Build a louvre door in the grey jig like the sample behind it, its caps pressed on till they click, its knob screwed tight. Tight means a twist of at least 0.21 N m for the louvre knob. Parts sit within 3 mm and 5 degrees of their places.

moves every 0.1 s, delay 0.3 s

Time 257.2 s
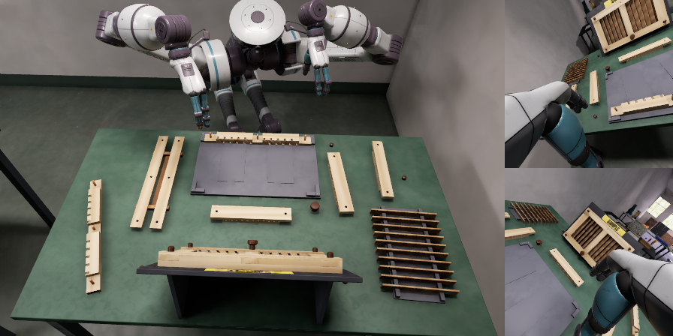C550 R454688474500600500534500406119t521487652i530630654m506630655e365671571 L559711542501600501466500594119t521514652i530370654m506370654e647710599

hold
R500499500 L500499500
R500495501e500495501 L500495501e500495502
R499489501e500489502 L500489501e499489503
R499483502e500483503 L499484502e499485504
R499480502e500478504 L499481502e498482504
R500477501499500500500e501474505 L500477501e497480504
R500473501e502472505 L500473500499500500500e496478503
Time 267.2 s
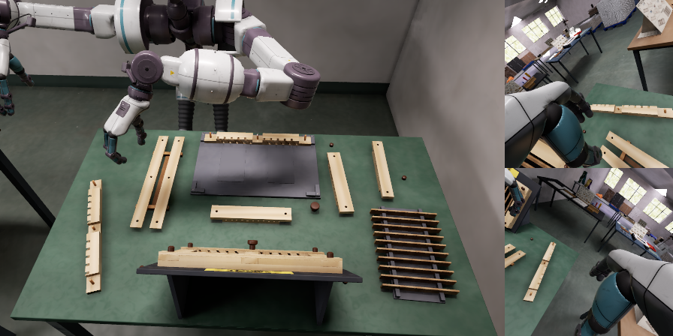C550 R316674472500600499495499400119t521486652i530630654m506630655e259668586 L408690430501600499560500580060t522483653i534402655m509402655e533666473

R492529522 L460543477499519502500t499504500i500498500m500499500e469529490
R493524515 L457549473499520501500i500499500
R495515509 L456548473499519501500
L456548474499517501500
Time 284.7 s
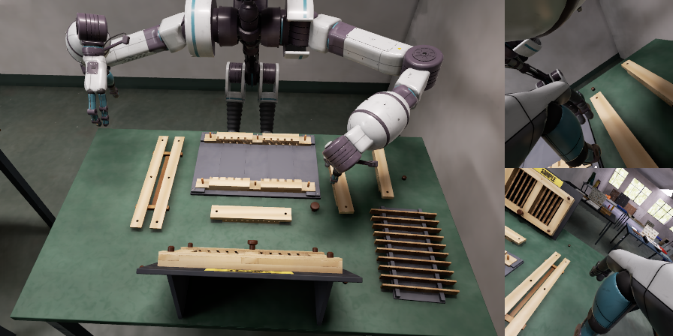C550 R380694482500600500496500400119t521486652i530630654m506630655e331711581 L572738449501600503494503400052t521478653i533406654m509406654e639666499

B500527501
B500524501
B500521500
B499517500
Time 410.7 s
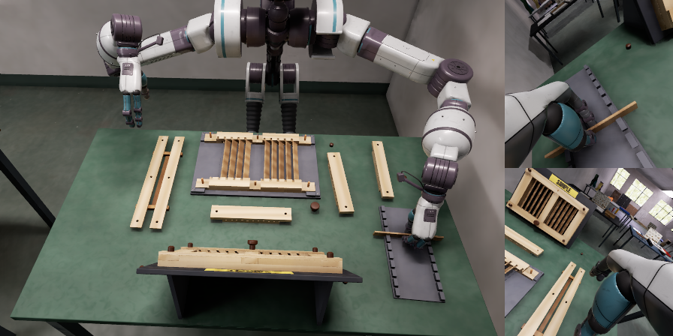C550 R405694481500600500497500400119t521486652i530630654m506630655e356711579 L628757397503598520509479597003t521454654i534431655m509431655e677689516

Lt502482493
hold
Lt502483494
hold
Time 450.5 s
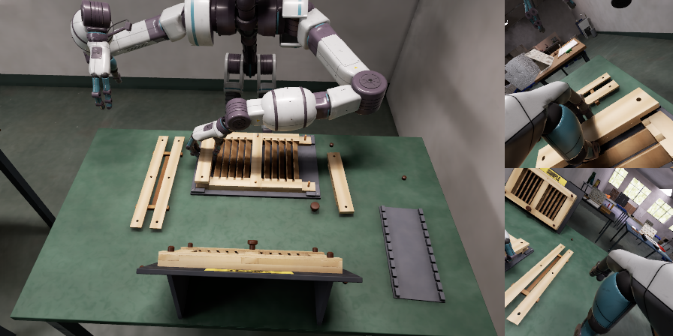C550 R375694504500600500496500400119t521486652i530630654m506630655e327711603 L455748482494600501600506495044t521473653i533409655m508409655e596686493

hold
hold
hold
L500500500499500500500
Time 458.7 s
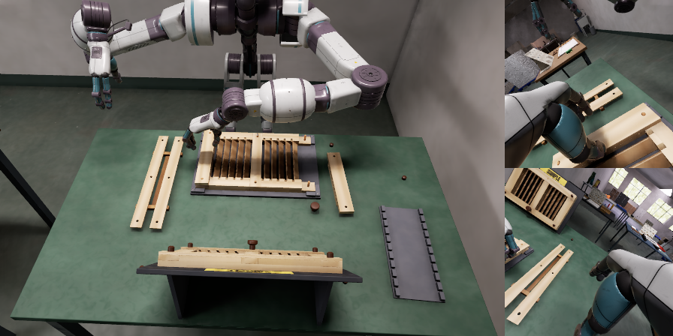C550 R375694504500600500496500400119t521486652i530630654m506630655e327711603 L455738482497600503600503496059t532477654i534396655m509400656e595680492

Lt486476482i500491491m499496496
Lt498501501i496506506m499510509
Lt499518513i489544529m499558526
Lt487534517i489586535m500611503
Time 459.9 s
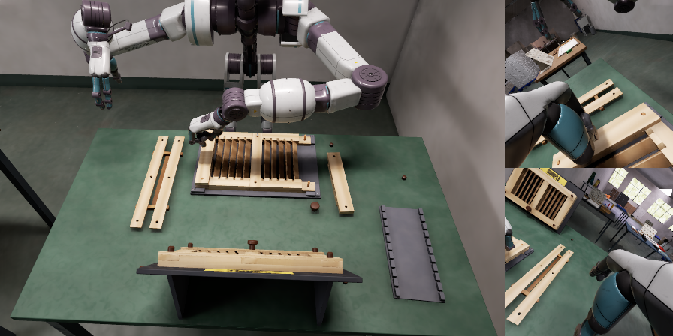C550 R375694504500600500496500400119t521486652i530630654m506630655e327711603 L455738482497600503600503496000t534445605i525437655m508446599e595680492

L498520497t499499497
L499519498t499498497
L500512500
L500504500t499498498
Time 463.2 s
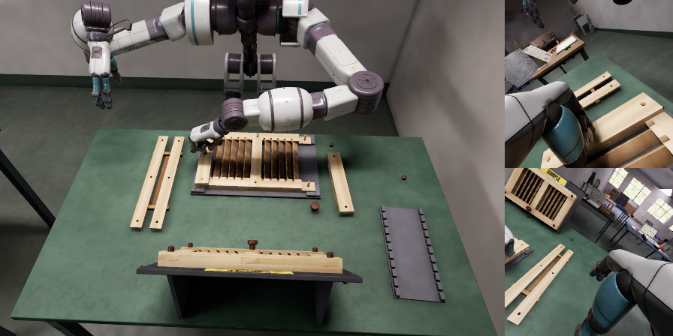C550 R375694504500600500496500400119t521486652i530630654m506630655e327711603 L454748481497600503600503496000t530446600i526440654m508446593e593686492

L501510499i499497501
L500500499
hold
L500502499
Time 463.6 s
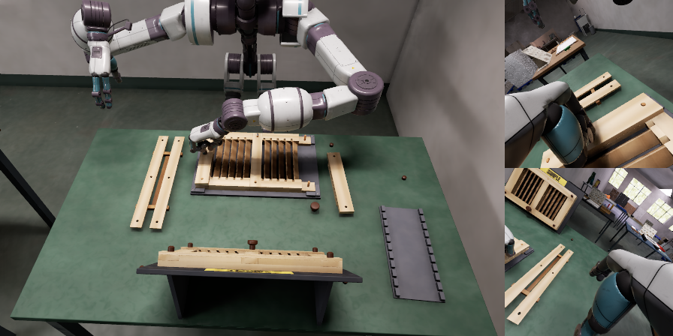C550 R375693504500600500496500400119t521486652i530630654m506630655e327711603 L454748481497600503600503495000t530446600i526441653m508446593e593687492

Li500502499
hold
hold
L501492500i500499500
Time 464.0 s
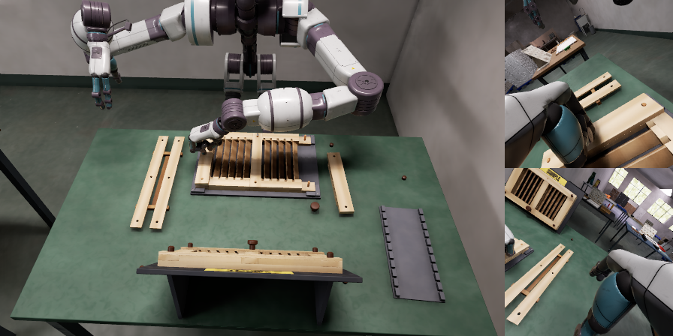C550 R375694504500600500496500400119t521486652i530630654m506630655e327711603 L454747481497600503600503495000t530445600i525438654m508446593e593687492

L501483500i500498501
L500474500i500502500
L500472501e501483499
L500473500i500503499
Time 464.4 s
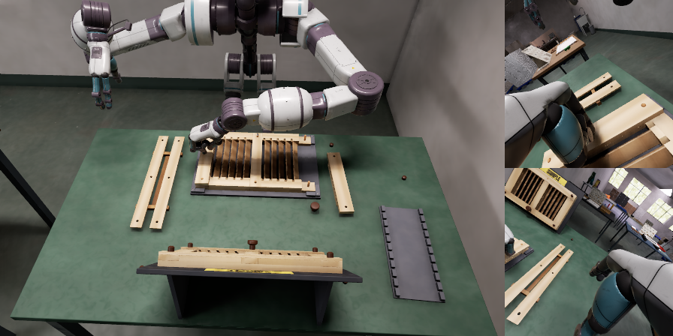C550 R375694504500600500496500400119t521486652i530630654m506630655e327711603 L454746481497600503600503495000t530445600i526439654m508446593e593686492

L500478500i500501500
L500488500i500501500
Li500501500
hold
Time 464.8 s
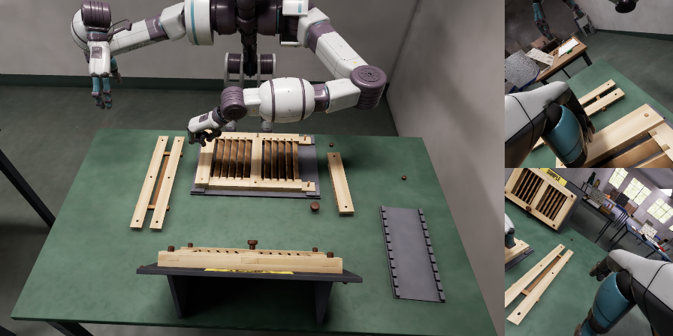C550 R375694504500600500496500400119t521486652i530630654m506630655e327711603 L454735481497600503600503495000t530445600i526440654m508446593e594680492

L500500500
hold
L500505500
L501514500
L501522500
L501524499e501510501
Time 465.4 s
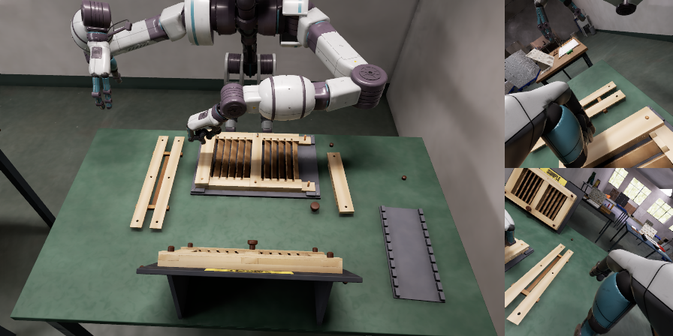C550 R375694504500600500496500400119t521486652i530630654m506630655e327711603 L454733481498600503600503495000t530445600i526440654m508446593e594679492

L500524500
L500521500
L500515500
L501507500
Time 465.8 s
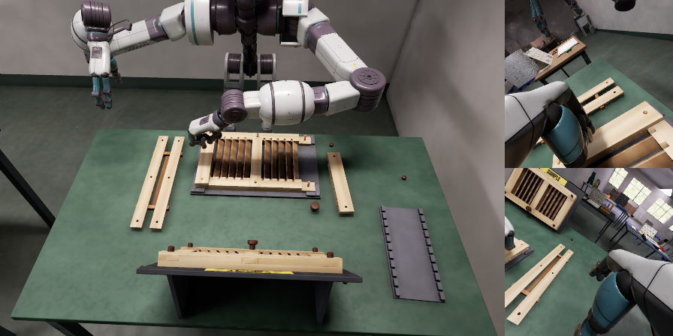C550 R375694504500600500496500400119t521486652i530630654m506630655e327711603 L454740481497600503600503495000t530445600i526440654m508446593e594683492

hold
L500500500
hold
hold
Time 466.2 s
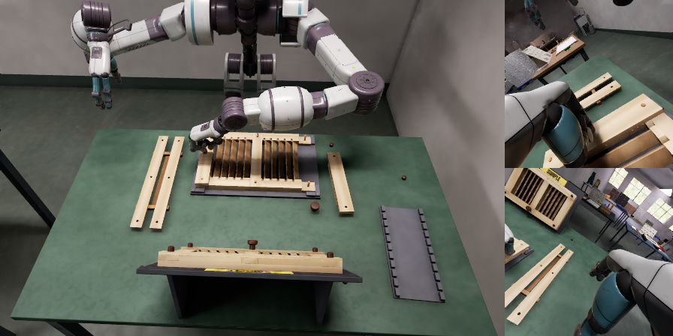C550 R375694504500600500496500400119t521486652i530630654m506630655e327711603 L454746481497600503600503495000t530445600i526440654m508446593e594686492

hold
L500501500
L500504500
L500506500
L500506500
L500506500
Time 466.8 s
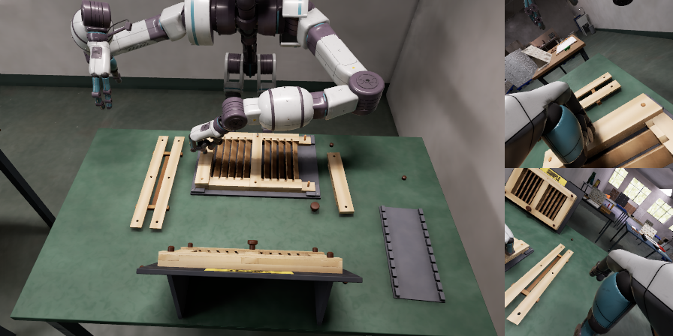C550 R375694504500600500496500400119t521486652i530630654m506630655e327711603 L454746481497600503600503495000t530445600i526440654m508446593e594686492

L500500500
hold
hold
hold
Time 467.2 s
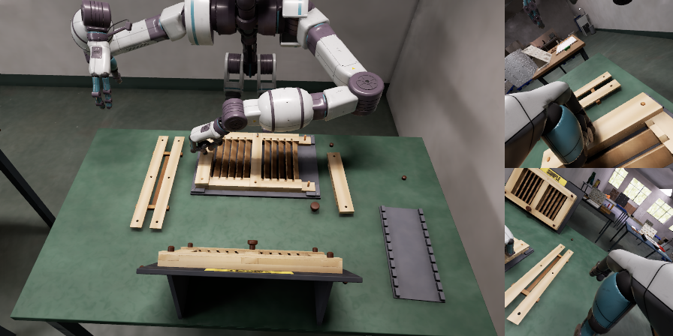C550 R375694504500600500496500400119t521486652i530630654m506630655e327711603 L454748481497600503600503495000t530446600i526441653m508446593e594687492

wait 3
L500501500
L498503500
L499503500
L503503500
L504503499
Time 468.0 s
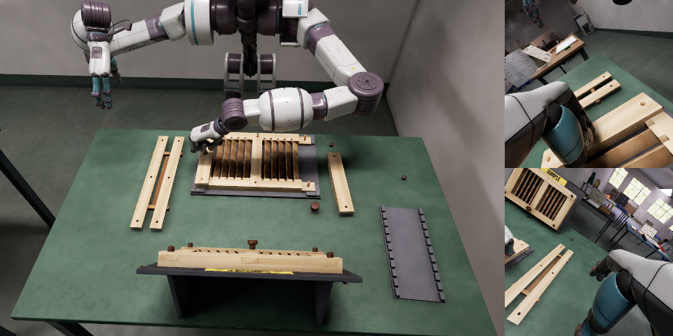C550 R375694504500600500496500400119t521486652i530630654m506630655e327711603 L454747481497600503600503495000t530446600i526440654m508446593e594687492

L502503498500500499500
L499504498
L499504500
L500504503
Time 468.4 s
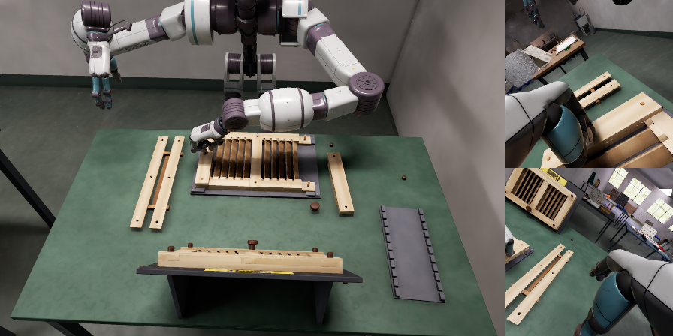C550 R375694504500600500496500400119t521486652i530630654m506630655e327711603 L455748481497600503600503495000t530446600i526440654m508446593e594687492

L501504502
L501504500
L501506499
L500509499
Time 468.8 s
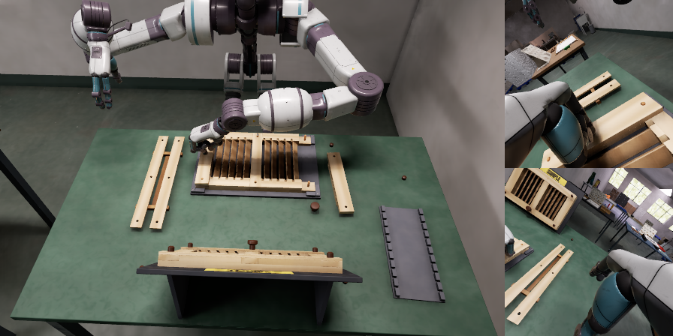C550 R375694504500600500496500400119t521486652i530630654m506630655e327711603 L454748481498600503600502496000t530446600i526441654m508446593e593687492

L501511499
L501500499i500499500
hold
L500501499500500500500i500499500
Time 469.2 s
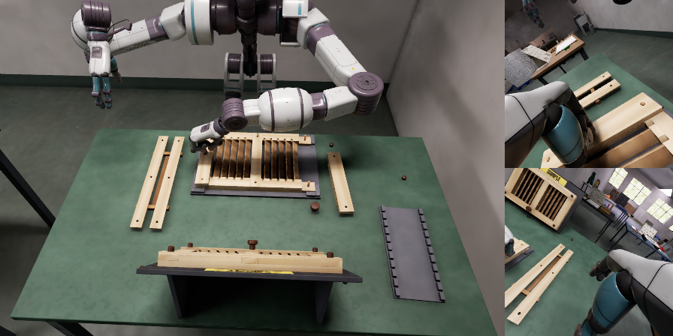C550 R375693504500600500496500400119t521486652i530630654m506630655e327711603 L454748481497600503600503495000t530446600i526441653m508446593e593688492

hold
hold
Li499498501
L500497500
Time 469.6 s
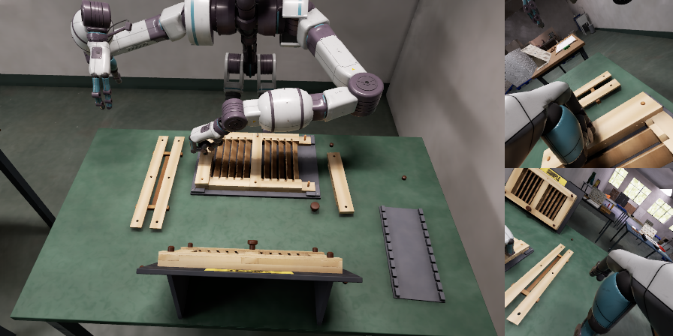C550 R375694504500600500496500400119t521486652i530630654m506630655e327711603 L454748481498600503600502495000t530446600i526441653m508446593e593688492

L500488500
L500479500i500499500
L500473500i500501500e501484499
L500473501e501483499
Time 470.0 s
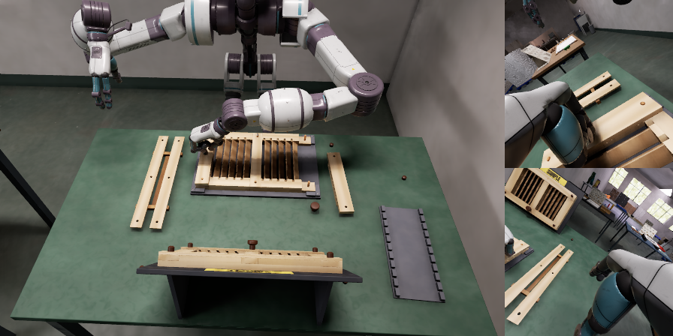C550 R375694504500600500496500400119t521486652i530630654m506630655e327711603 L455747481498600503600502495000t530446600i526440654m508446593e594688492

L500475501
L499481500
L500489500
L500497500i500501500
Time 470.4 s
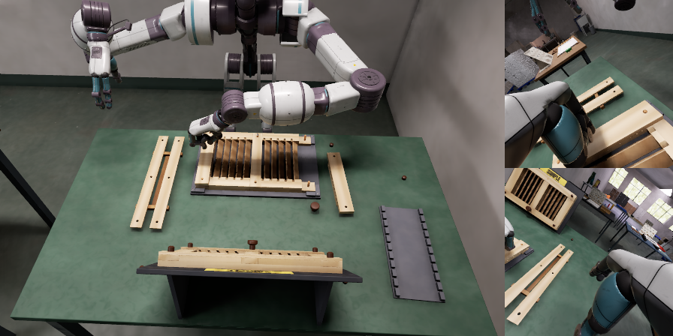C550 R375694504500600500496500400119t521486652i530630654m506630655e327711603 L455738481498600503600502495000t530446600i526440654m508446593e594682492

hold
Li500501500
hold
L500503508
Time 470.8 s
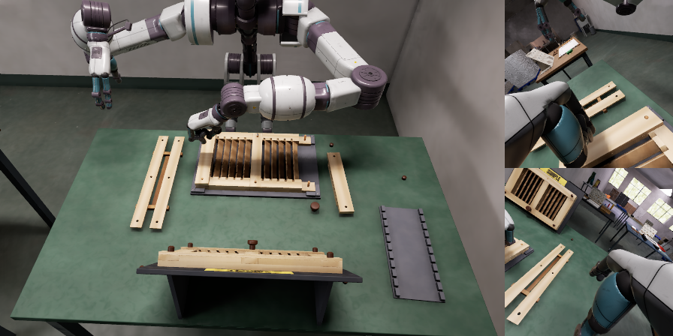C550 R375694504500600500496500400119t521486652i530630654m506630655e327711603 L454733481498600503600502495000t530445600i526440654m508446593e594680492

L501507520
L501512533e505502502
L502514541e504501502
L501516542e502503501
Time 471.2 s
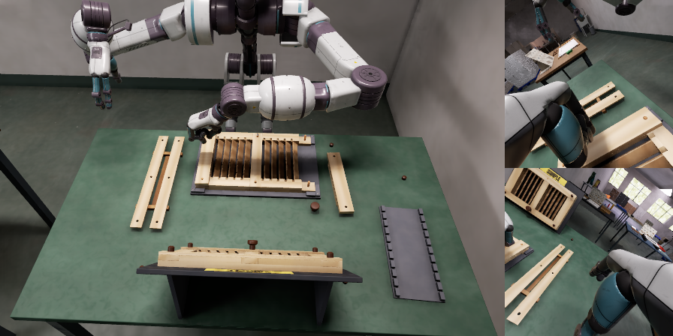C550 R375694504500600500496500400119t521486652i530630654m506630655e327711603 L454733483498600503600502495000t530445600i526441654m508446593e594680492

L501518537
L501520524501500499500
L501520512
L500515505
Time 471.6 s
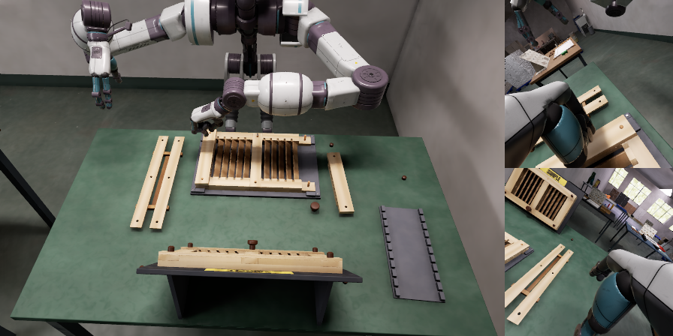C550 R375694504500600500496500400119t521486652i530630654m506630655e327711603 L455739499498600502600502496000t530445600i526441654m508446593e596681492

hold
hold
hold
hold
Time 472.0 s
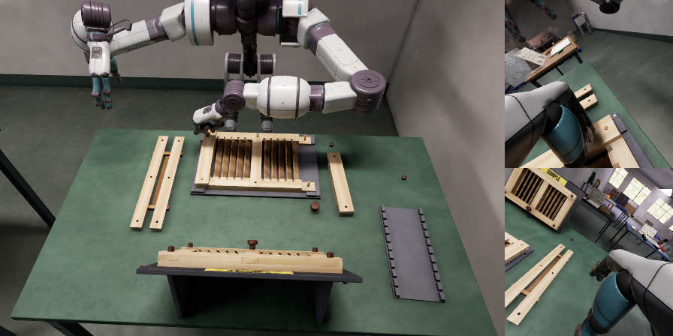C550 R375694504500600500496500400119t521486652i530630654m506630655e327711603 L455746504499600503600501496000t530445600i526441654m508446593e595685493

hold
L500502499
L500504500
L500506500
L500506500
L501506500
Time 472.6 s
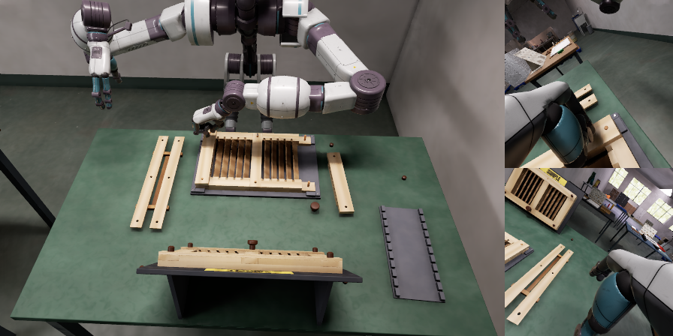C550 R375694504500600500496500400119t521486652i530630654m506630655e327711603 L455746504499600503600501496000t530445600i526441654m508446593e595686493

L500500500
hold
hold
hold
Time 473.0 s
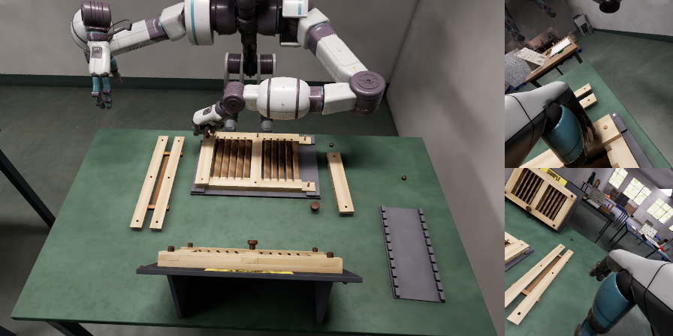C550 R375694504500600500496500400119t521486652i530630654m506630655e327711603 L455747504498600503600502496000t530445600i526441653m508446593e595687493

L501500500
hold
L500501500i500501500
L498502500
L498503500
L501503500i500499500
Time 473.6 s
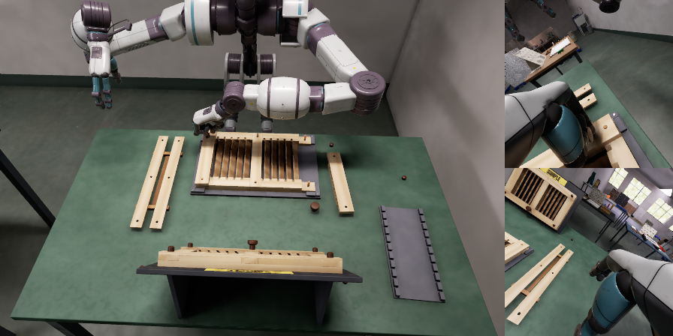C550 R375694504500600500496500400119t521486652i530630654m506630655e327711603 L455747504499600503600501496000t530445600i526440654m508446593e595687493

L504503500
L503503499
L500503498i500499500
L499503499i500499501
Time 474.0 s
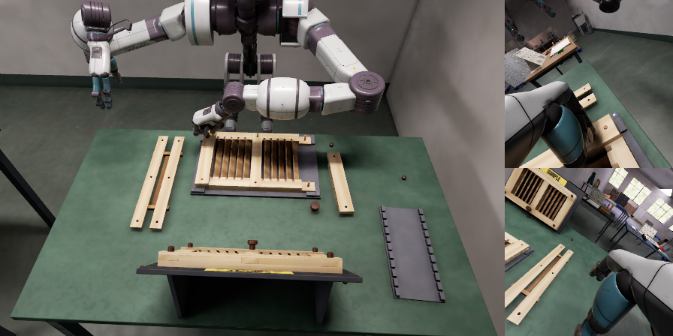C550 R375694504500600500496500400119t521486652i530630654m506630655e327711603 L455747504499600503600501496000t530446600i526441653m508446593e595687493

L500503502
Li499499500
L501504501i500501500
L500506499i500501500
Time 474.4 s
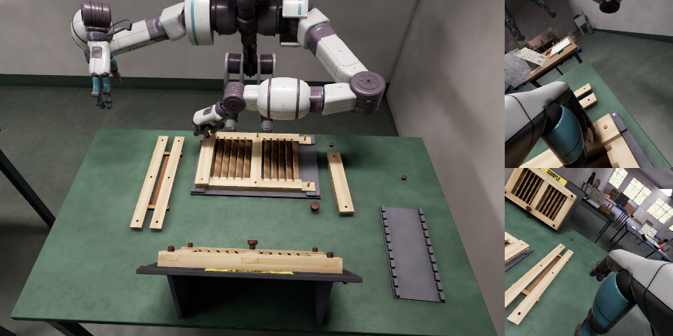C550 R375694504500600500496500400119t521486652i530630654m506630655e327711603 L455747504498600503600502496000t530446600i526440654m508446593e595687493

L500508499
L500500500500500500500
L501500500i500498500
hold
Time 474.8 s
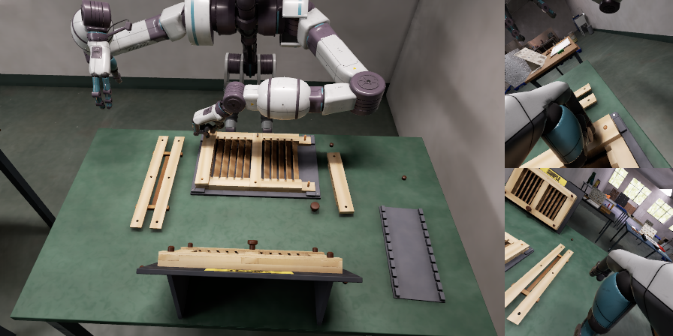C550 R375694504500600500496500400119t521486652i530630654m506630655e327711603 L455747504498600503600502496000t530445600i526441653m508446593e595687493

Li500501500
Li500499500
Li499500500
Li500501500
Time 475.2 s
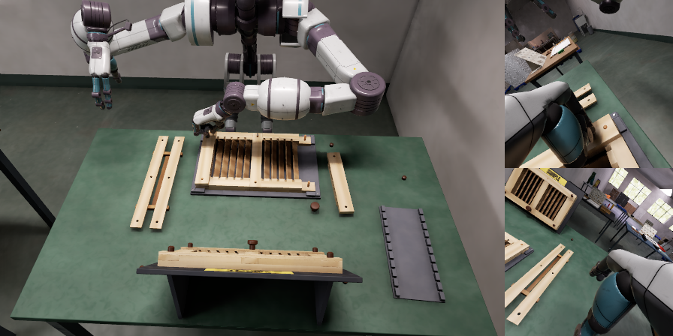C550 R375694504500600500496500400119t521486652i530630654m506630655e327711603 L455747504498600504600502496000t530446600i526440654m508446593e595688493

L501495499i500499500
L501486499i500501500
L500476500
L499472501i500502500
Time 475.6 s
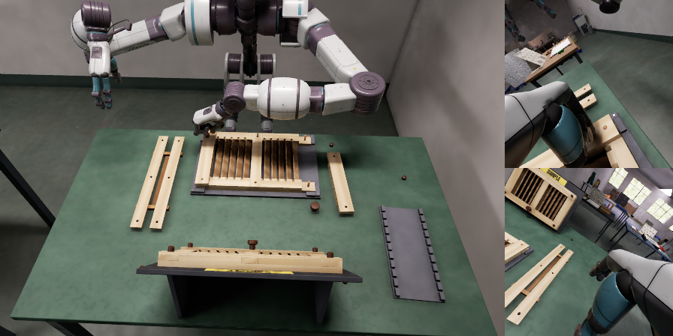C550 R375694504500600500496500400119t521486652i530630654m506630655e327711603 L455747504498600503600502496000t530445600i526440654m508446593e595688493

L499473501i500501500e499481498
L500476500e499483499
L500484500
L500492500
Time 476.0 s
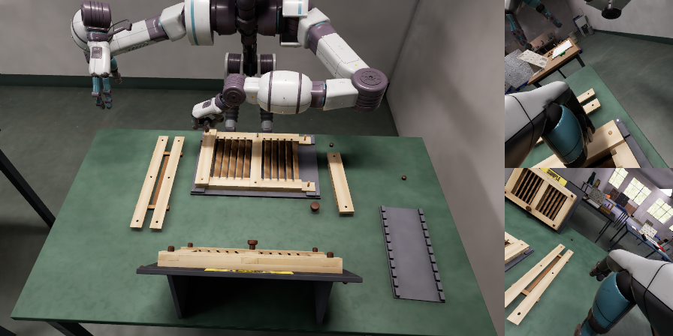C550 R375694504500600500496500400119t521486652i530630654m506630655e327711603 L455738504498600503600502496000t530445600i526440654m508446593e596684493

hold
hold
L500502500
L500509499
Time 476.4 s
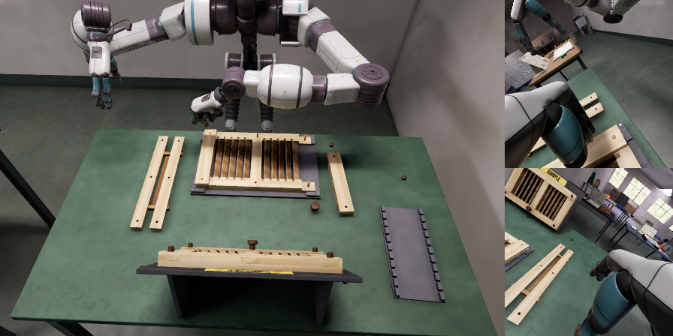C550 R375694504500600500496500400119t521486652i530630654m506630655e327711603 L455732504498600503600502496000t530445600i526440654m508446593e596679492

L501518499500500499500
L501524499
L501525499
L500524499e501512501
L500519499e501509501
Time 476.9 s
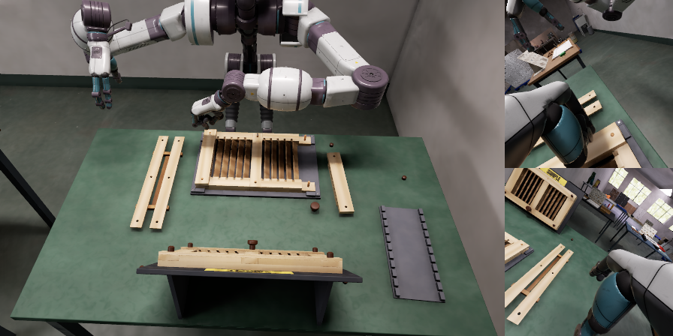C550 R375694504500600500496500400119t521486652i530630654m506630655e327711603 L455737504499600503600501496000t530445600i526440654m508446593e595681492

L500511500e500504500
hold
hold
hold
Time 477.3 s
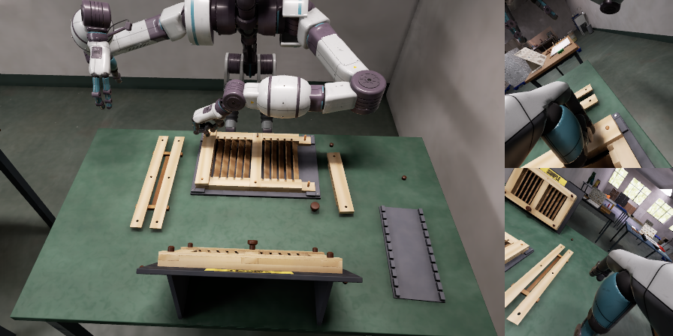C550 R375694504500600500496500400119t521486652i530630654m506630655e327711603 L455746503499600504600501496000t530445600i526440654m508446593e595686493

hold
L500502500
L500504500
L500505500
L500505500
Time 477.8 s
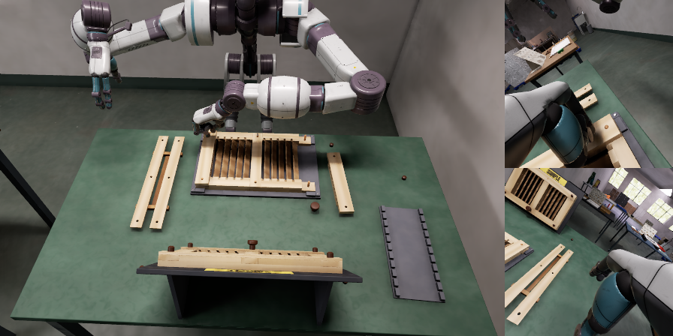C550 R375694504500600500496500400119t521486652i530630654m506630655e327711603 L455746503499600503600501496000t530445600i526440654m508446593e595686493

L500506500
L500500500
hold
hold
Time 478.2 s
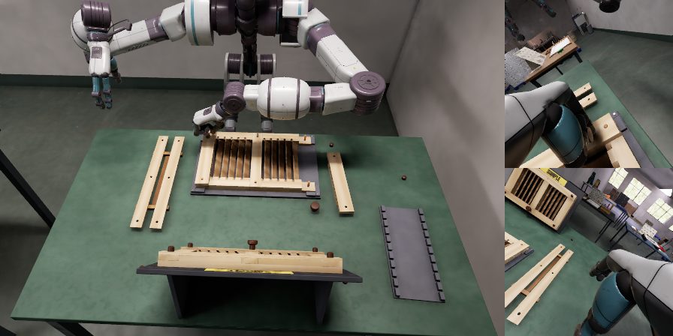C550 R375694504500600500496500400119t521486652i530630654m506630655e327711603 L455747503499600503600501496000t530445600i526441653m508446593e595687493

hold
hold
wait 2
L500501500
L498503500
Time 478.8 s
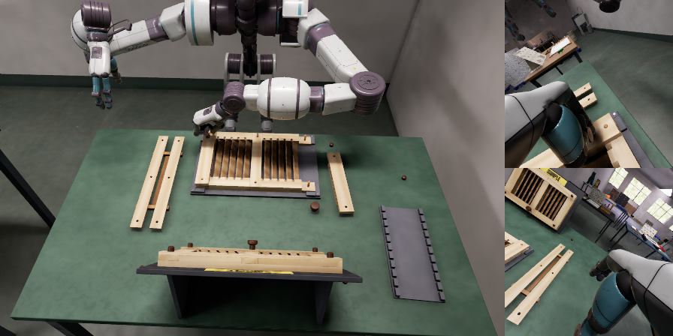C550 R375694504500600500496500400119t521486652i530630654m506630655e327711603 L455747503499600503600501496000t530445600i526440654m508446593e595687493

L499503500
L502503500
L504503499
L502503498i500499500
L500504498
L500504500i500501500
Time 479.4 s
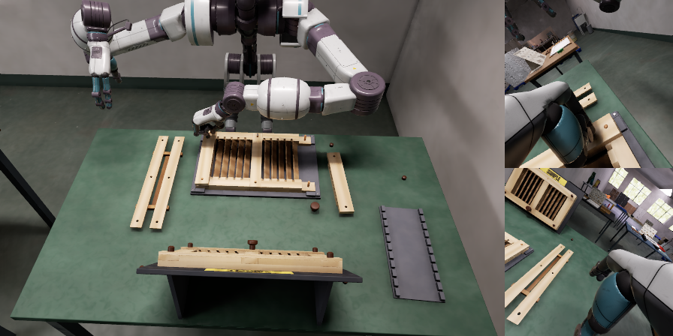C550 R375694504500600500496500400119t521486652i530630654m506630655e327711603 L455747503499600503600501496000t530445600i526441654m508446593e595687493

L500504503
L501504502
L501504500i500501500
L501506499i500499500
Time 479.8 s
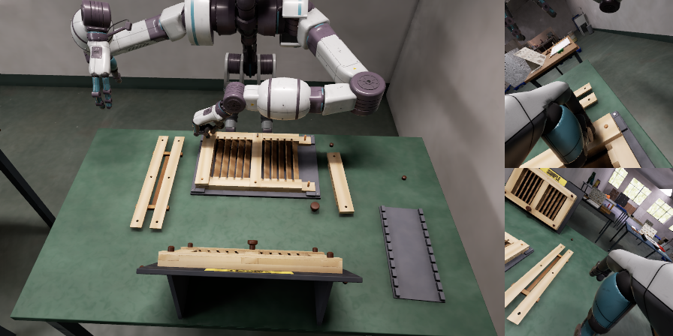C550 R375694504500600500496500400119t521486652i530630654m506630655e327711603 L455747503499600503600501496000t530445600i526441653m508446593e595688493

L500508499
L500510499
L500500499i499497501
hold
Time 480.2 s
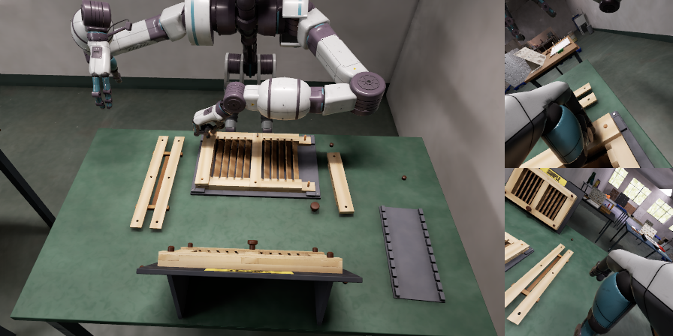C550 R375694504500600500496500400119t521486652i530630654m506630655e327711603 L455748503499600503600502496000t530446600i526442653m508446593e595688493

Li499497501
Li500499500
Li500499500
Li500501500
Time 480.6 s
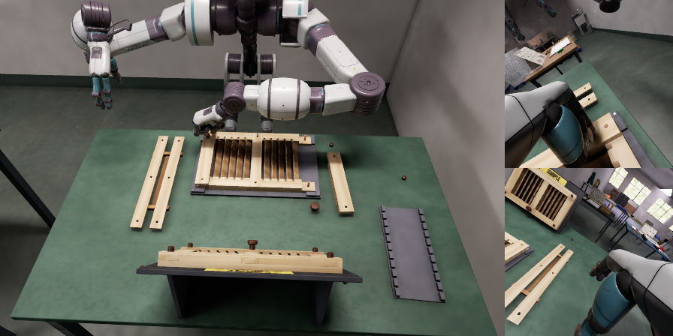C550 R375694504500600500496500400119t521486652i530630654m506630655e327711603 L455747503499600504600501496000t530446600i526440654m508446593e595688493

L501499500
L501490501i500503499
L500481501i500502499
L500473500
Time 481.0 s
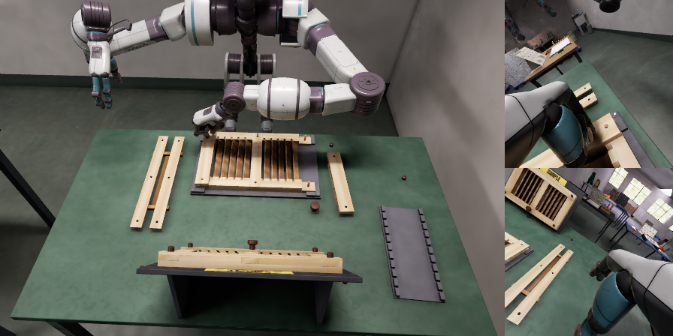C550 R375694504500600500496500400119t521486652i530630654m506630655e327711603 L455747503499600503600501496000t530445600i526439654m508446593e595688493

L500472500i500499501e500483499
L500474500i500501500e501483499
L499480500i500501500e500487499
L500490500i500499500e499494499
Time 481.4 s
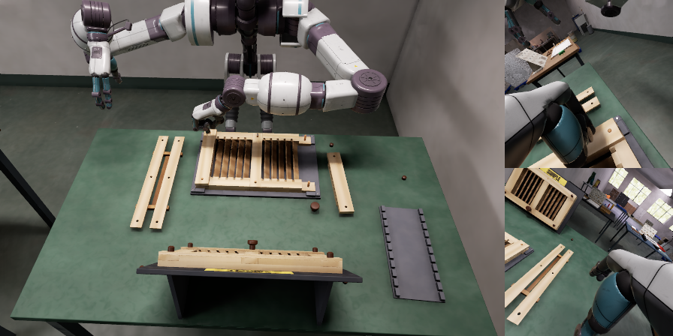C550 R375694504500600500496500400119t521486652i530630654m506630655e327711603 L455739503499600503600501496000t530445600i526442653m508446593e596685493

hold
hold
Li500499500
hold
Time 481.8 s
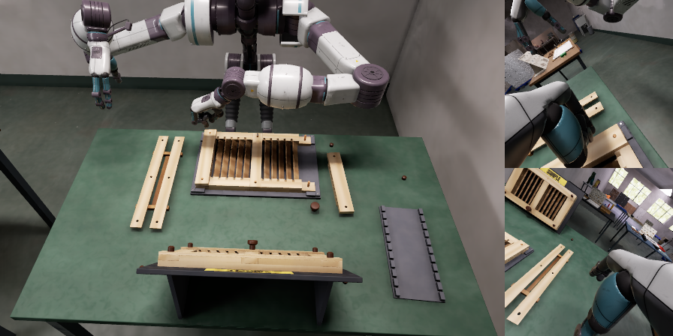C550 R375694504500600500496500400119t521486652i530630654m506630655e327711603 L455733503499600503600501496000t530446600i526440654m508446593e595679492

L501503493
L503507484
L505513473
L506516466
L506519466500500499500e504509502
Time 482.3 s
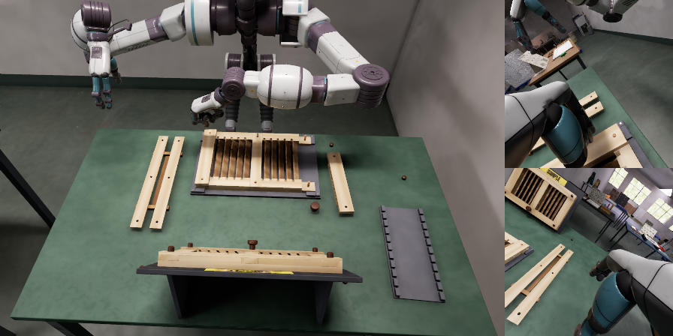C550 R375694504500600500496500400119t521486652i530630654m506630655e327711603 L455733503499600503600501496000t530446600i526440654m508446593e596680492

L505520472e501507501
L503520483
L501520492
L501514498
